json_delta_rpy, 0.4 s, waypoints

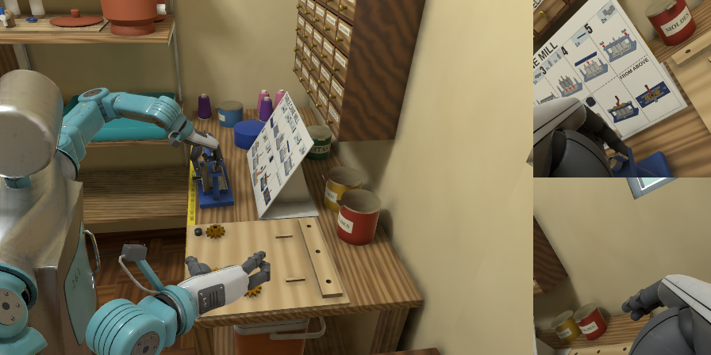R 444 -198 1148, 17 90 -40, 98 -18 2, 96, tips 15 -12 123, 21 106 124, 4 106 125. L 458 355 994, 0 0 -100, -97 -23 0, 23, tips 15 -21 124, 15 -75 126, 6 -43 74. Base. Camera 393 -677 1616, 20 82 -54, 98 -22 3

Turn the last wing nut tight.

{"right": {"position": {"x": -0.2, "y": 0.1, "z": 0.1}}, "left": {"position": {"x": -21.1, "y": 20.1, "z": 0.0}, "rotation": {"roll": -0.1, "pitch": 0.6, "yaw": 1.7}, "grip": 0.22, "thumb": {"thumb_x": 0.3, "thumb_y": -0.4, "thumb_z": 0.0}, "index": {"index_x": -0.1, "index_y": 4.3, "index_z": -1.0}, "middle": {"middle_x": -0.2, "middle_y": -0.4, "middle_z": -0.7}}, "base": {"forward": 0.0, "left": 0.1, "turn_left": 0.0}}
